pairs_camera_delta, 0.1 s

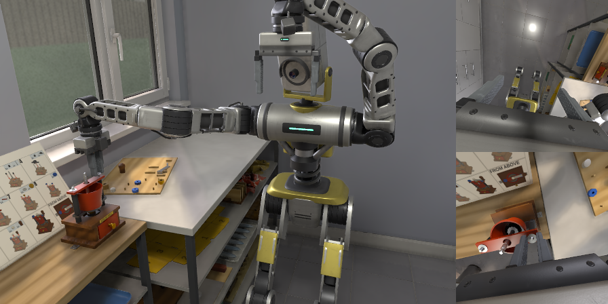R -419 60 1162, 3 95 33, 37 -31 88, 19. L 129 -140 807, 3 94 33, -93 -10 35, 110. Base. Camera 624, -3 -94 -33

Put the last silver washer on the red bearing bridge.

R: position x=+0 y=+2 z=+1 grip=-19 | base forward=+0 left=+0 turn_left=+0.0
